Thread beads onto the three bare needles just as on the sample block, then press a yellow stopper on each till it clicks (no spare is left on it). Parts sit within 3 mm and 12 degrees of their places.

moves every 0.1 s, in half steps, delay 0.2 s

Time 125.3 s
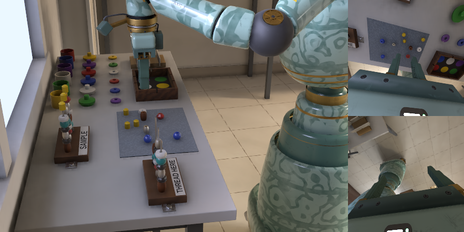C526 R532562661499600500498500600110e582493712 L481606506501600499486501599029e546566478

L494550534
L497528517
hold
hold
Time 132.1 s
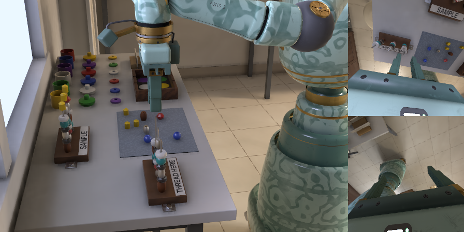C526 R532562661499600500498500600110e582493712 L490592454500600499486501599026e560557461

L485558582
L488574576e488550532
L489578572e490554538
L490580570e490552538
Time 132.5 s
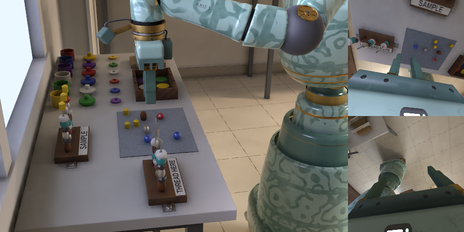C526 R532562661499600500498500600110e582493712 L487600473501600499486501599026e557560464

L489580567
L489566556
L492546542
L497524521
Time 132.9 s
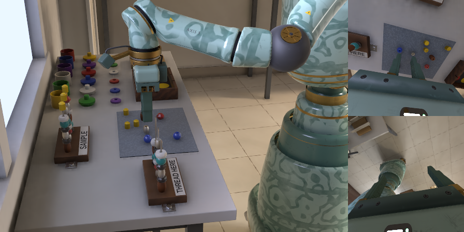C526 R531562661499600500498500600110e582493712 L484618488501600499486501599026e554571473

hold
hold
hold
L502502501500500500497
L502508501
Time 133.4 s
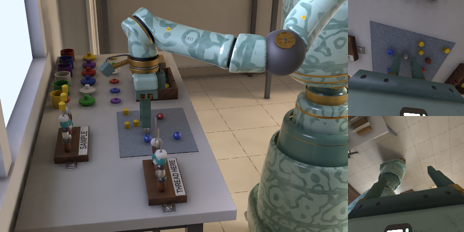C526 R532562661499600500498500600110e582493712 L483623491501600499486501599026e553574477

L500514500
L500516500
L500516500
L500516500
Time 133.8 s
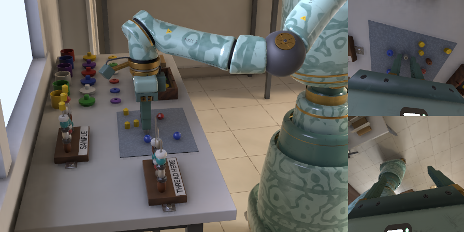C526 R532562661499600500498500600110e582493712 L483625492501600499486501599023e553575477

L500510500
hold
hold
L502498501500500500477
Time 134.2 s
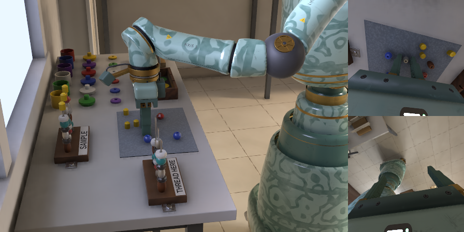C526 R532562661499600500498500600110e582493712 L483628492501600499486501599023e553576478

hold
hold
hold
L501494498
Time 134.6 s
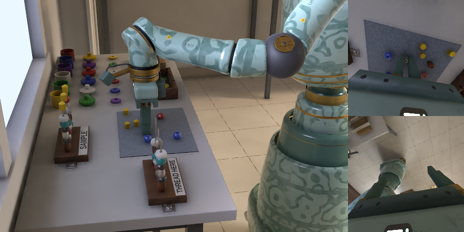C526 R532562661499600500498500600110e582493712 L483628492501600499486501599012e554576478

L501470498
L503440495
L507422476
L509418457
L512422440
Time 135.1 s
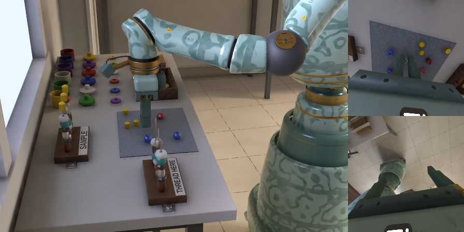C526 R531562661499600500498500600110e582493712 L483621491500600499486501599012e553574476

L513430429
L514438420e515466470
L515448414500500500500e517472475
L515462410
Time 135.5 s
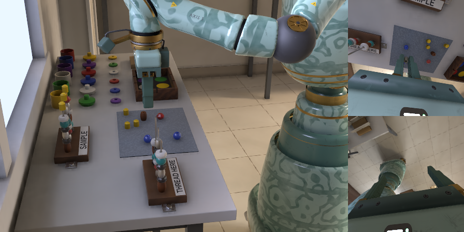C526 R532562661499600500498500600110e582493712 L486604479500600499486501599012e555564468

L515474410
L513490425
L510504443
L506506469
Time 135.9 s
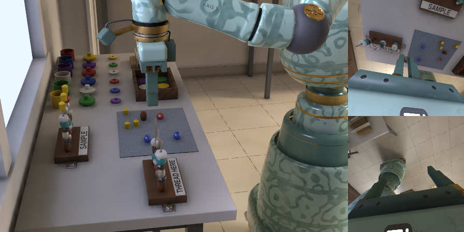C526 R532562661499600499498501600110e582493712 L489595459501600500486500599012e559558463

hold
hold
hold
L500500500
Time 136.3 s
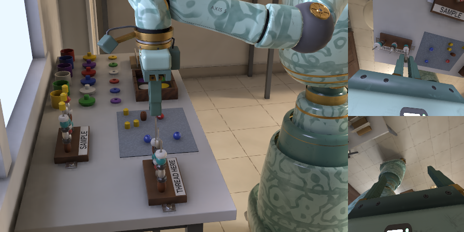C526 R532562661499600500498500600110e582493712 L491596451500600500486500599012e560558462

L500502500
L500504500
L500506500
L500508500
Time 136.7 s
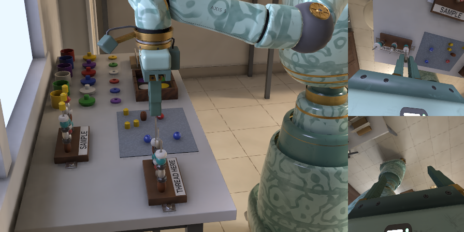C526 R532562661499600500498500600110e582493712 L491596451501600500486500599012e560558462

L502508501
L502508501
hold
hold
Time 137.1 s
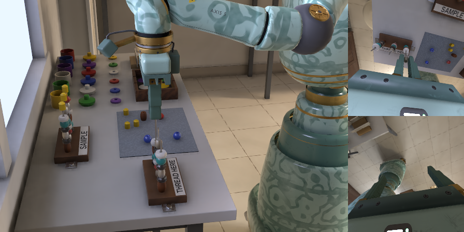C526 R532562661499600500498500600110e582493712 L491598452501600500486500599012e560558462

hold
L500524500
L500546500
L500550500
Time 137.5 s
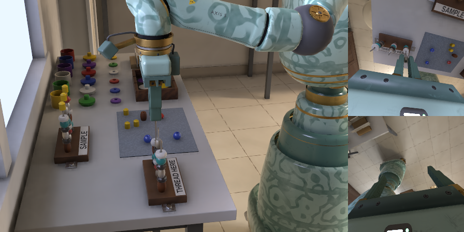C526 R532562661499600500498500600110e582493712 L490599451500600500486500599012e560559462

L500538500
L500520500
L500506500
hold
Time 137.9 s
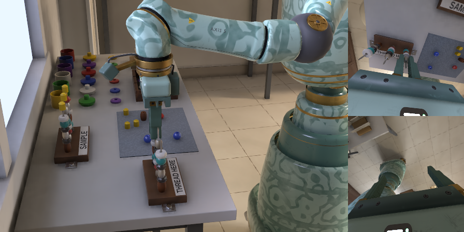C526 R532562661499600500498500600110e582493712 L491609452501600500486500599012e561563463

hold
L500498500500500500516
hold
hold
hold
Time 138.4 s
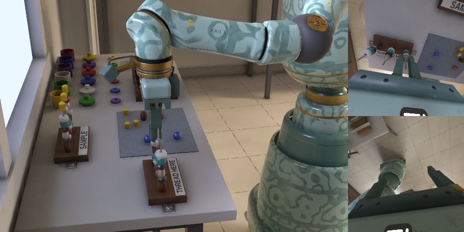C526 R532562661499600500498500600110e582493712 L490609451501600500486500599028e561563464

L503484499e500500500
L503454499
L501426505
L502410513
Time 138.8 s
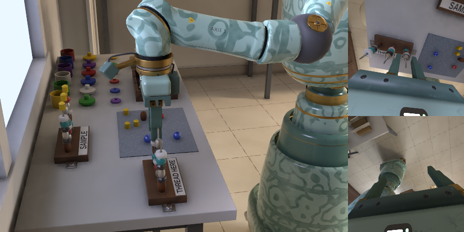C526 R531562661499600500498500600110e582493712 L491607451501600500486500599028e561563464

L504412533
L504428560
L502456580
L502490593
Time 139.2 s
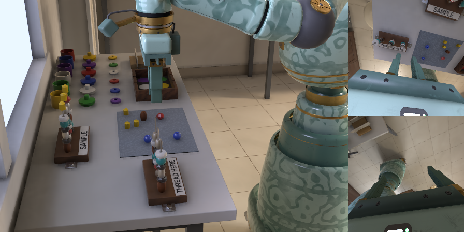C526 R532562661499600500498500600110e582493712 L491588457500600499486501599028e560555461

L503518599
L502536596e487528518
L503550592e484540523
L501560586e486542524
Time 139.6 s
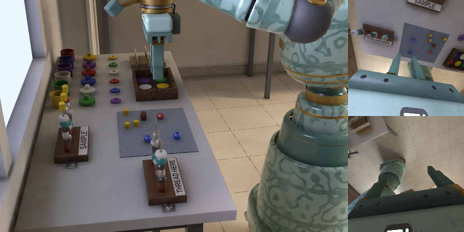C526 R532562661499600500498500600110e582493712 L491587477500600499486501599028e558553461

L502566577e488544528
L502570573e491550532
L502576568e493554535
L501580563e497554537
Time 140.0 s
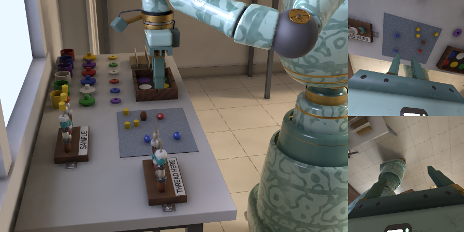C526 R531562661499600500498500600110e582493712 L491601495500600499486501599028e555562467

L501574551e501548535
L501560538e504540530
L501538522
L500516507
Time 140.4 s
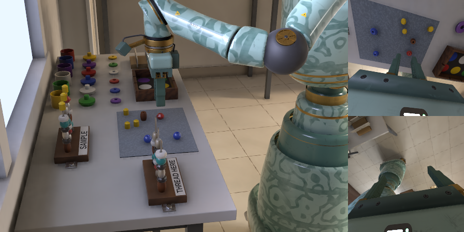C526 R531562661499600500498500600110e582493712 L491618508501600499486501599028e554573475

hold
hold
L500514500
L500528500
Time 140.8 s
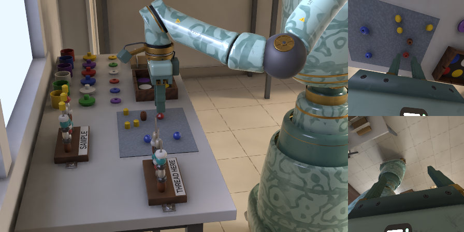C526 R532562661499600500498500600110e582493712 L491622509501600499486501599028e554577477

L500530500
L500522500
L502512501
hold
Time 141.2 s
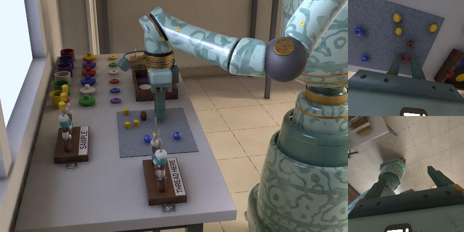C526 R532562661499600500498500600110e582493712 L491627509501600499486501599028e555579479

L500500500
hold
L500498500500500500472
hold
hold
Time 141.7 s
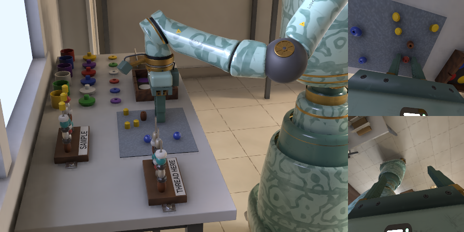C526 R532562661499600500498500600110e582493712 L491628509501600499486501599028e555580479

hold
L500494500
L502468497
L502438489
L502422469
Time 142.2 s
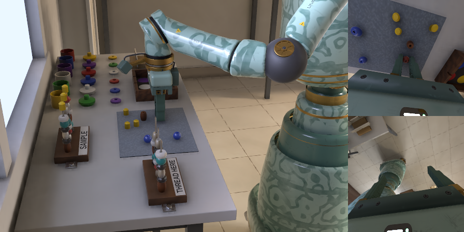C526 R532562661499600500498500600110e582493712 L491628510501600499486501599018e555579479

L502418444
L501424427
L500432417e514458464
L499440409e516464468
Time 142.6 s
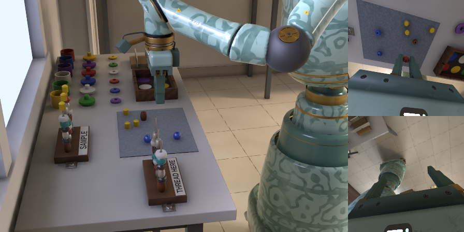C526 R532562662499600499498500600110e582493712 L491612502500600499486501599018e555570472

L499448405500500500500e517466471
L500458401e517470475
L500466396e513476482
L499480393
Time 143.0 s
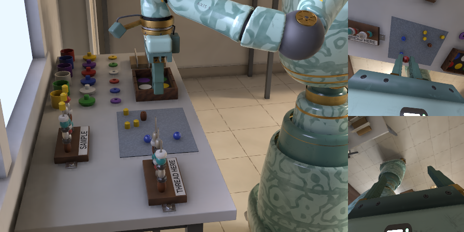C526 R532562661499600499498501600110e582493712 L491599483500600500487500599018e558561464

L497494397
L498508416
L498518439
L500514468
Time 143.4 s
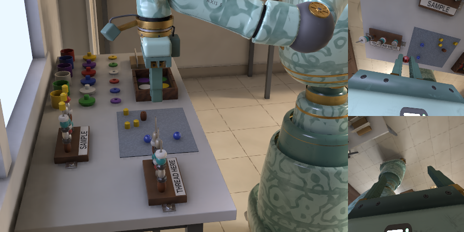C526 R532562661499600499498501600110e582493712 L491594460501600501487499599018e560557461

hold
L500500500
hold
hold
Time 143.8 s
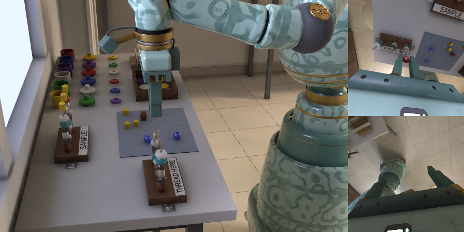C526 R532562661499600500498500600110e582493712 L491596451501600500487500599018e560558462

L499502502
L500504500
L500508500
L502508501
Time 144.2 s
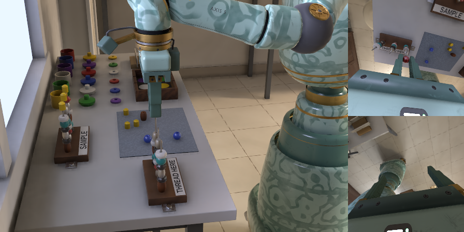C526 R532562661499600500498500600110e582493712 L490597451501600500486500599018e560558462

L502508501
L500508500
hold
hold
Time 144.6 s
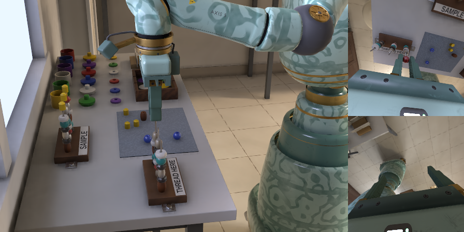C526 R532562661499600500498500600110e582493712 L491599451501600500486500599018e560559462

hold
L500524500
L500544500
L501532498
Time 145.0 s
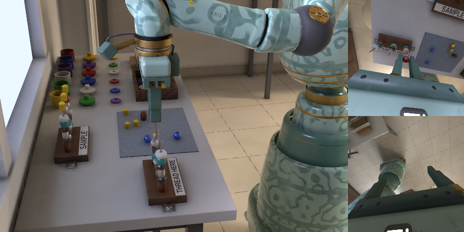C526 R532562661499600500498500600110e582493712 L490600451500600500486500599018e560559462

L500510500
hold
hold
L500498500500500500510
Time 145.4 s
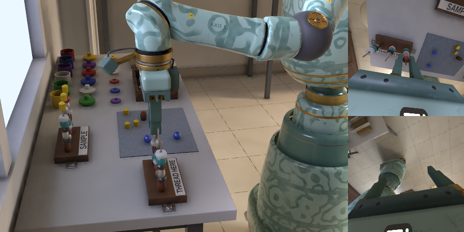C526 R532562661499600500498500600110e582493712 L490606451501600500486500599018e561562463

L500498500500500500508e501506503
Le500508504
hold
L502494501
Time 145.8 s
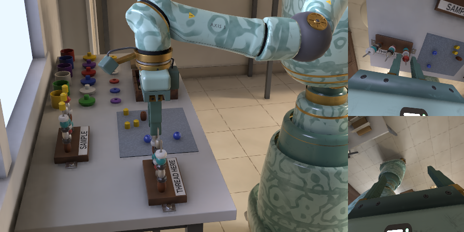C526 R532562661499600500498500600110e582493712 L490606452501600500486500599026e560562463

L502468501
L501438503
L497418517
L490414533
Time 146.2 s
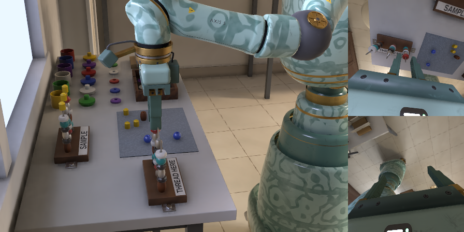C526 R531562661499600500498500600110e582493712 L490601452501600500486500599026e560562463

L479438560
L469472581
L465508588
L466536587e466528538
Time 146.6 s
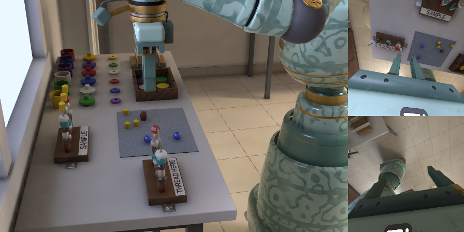C526 R532562661499600500498500600110e582493712 L487586462500600500486500599026e556553463

L470556580e471542543
L473566575e475546543
L475574567
L477580560
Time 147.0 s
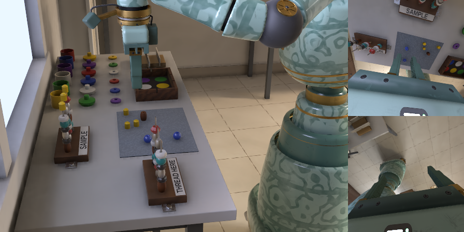C526 R532562661499600500498500600110e582493712 L479595480501600500486501599026e548558470

L478584554
L479584548
L485572538
L490554525
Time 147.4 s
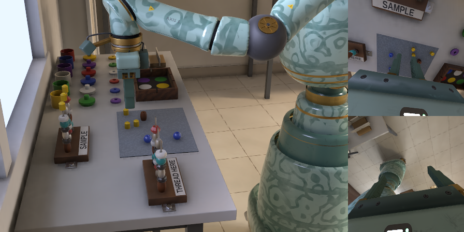C526 R532562661499600500498500600110e582493712 L474613493501600500486500599026e544568481

L496528511
hold
hold
hold
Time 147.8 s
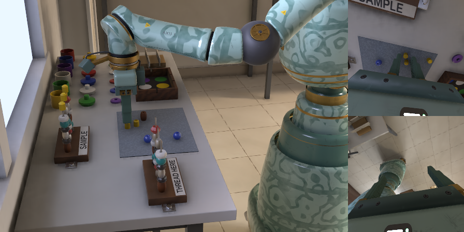C526 R531562661499600500498500600110e582493712 L472623498501600500486500599026e543573487

L501504498499500502496
L501508498
L500512500
L500514500
L500516500
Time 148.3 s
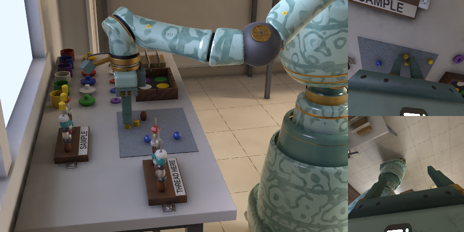C526 R532562661499600500498500600110e582493712 L472624498500600499487501599022e543573487

L500514500
L502508501
hold
L500500500
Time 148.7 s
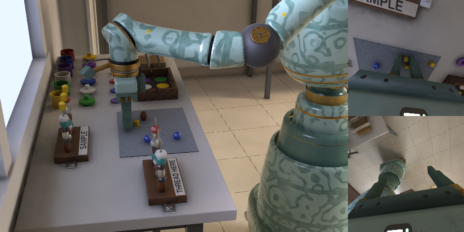C526 R532562661499600500498500600110e582493712 L472628498500600499486501599022e543574488

hold
L500498500500500500478
hold
hold
hold
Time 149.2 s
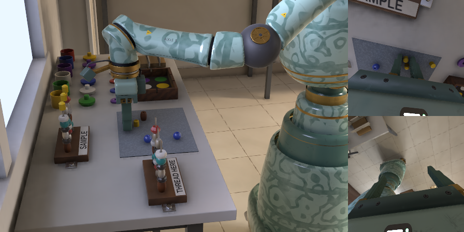C526 R532562661499600500498500600110e582493712 L472628498500600499486501599013e543574488

L503494499
L504468498
L505438491
L512422468
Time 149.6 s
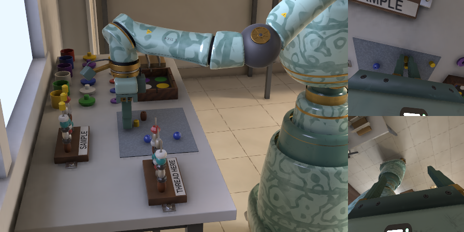C526 R531562661499600500498500600110e582493712 L472627498500600499487501599012e543574488

L519420444501500498500
L525428424
L527440414
L530450409e527474458
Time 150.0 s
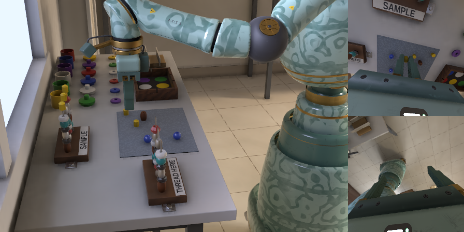C526 R532562661499600499498500600110e582493712 L475610489500600499487501599012e545569480

L530456404
L532464401
L530470400
L531476398
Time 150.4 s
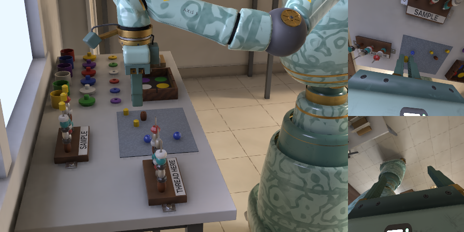C526 R532562661499600499498501600110e582493712 L481600468500600500487500599012e551562470

L531482398
L531490398
L530496400
L525504417
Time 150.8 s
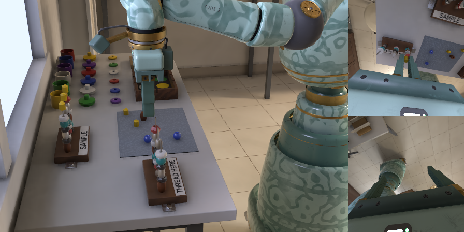C526 R532562661499600499498501600110e582493712 L488595446500600501487499599012e556557464

L519508439
L510506467
hold
hold
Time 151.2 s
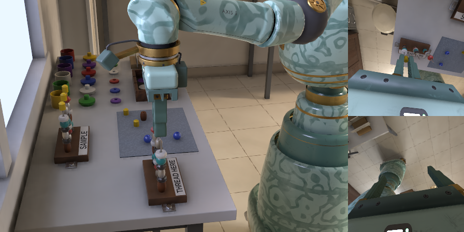C526 R532562661499600499498500600110e582493712 L494596430501600501487499599012e557553462

hold
hold
L502502501
L502504501
L500506500
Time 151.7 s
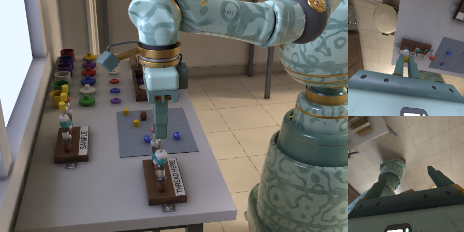C526 R532562661499600500498500600110e582493712 L494596429501600500487500599012e557553462

L500508500
L500508500
L502508501
hold
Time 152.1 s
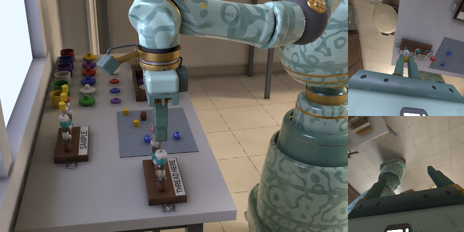C526 R532562661499600500498500600110e582493712 L494598429501600500487500599012e557554462

hold
hold
L500504500
L500510500
